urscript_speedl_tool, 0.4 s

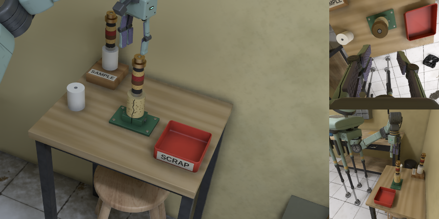R -17 607 998, 0 100 -1, 80 -1 -60, 50. Camera 920, 7 64 77, 99 -10 0

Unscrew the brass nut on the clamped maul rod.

speedl(in_tool([0.043, -0.026, 0.000, 0.00, 0.00, 0.00]), a=5)
rq_move(148)
